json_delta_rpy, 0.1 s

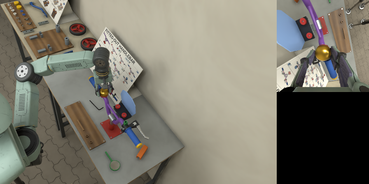R 669 126 250, 8 -1 -100, -94 33 -8, 49. Base. Camera 257 -554 1263, 44 45 -78, 82 -56 14

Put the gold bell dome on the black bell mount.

{"arm": {"position": {"x": -0.2, "y": -0.9, "z": -0.1}, "rotation": {"roll": 1.0, "pitch": 0.1, "yaw": -12.3}, "grip": 0.38}}
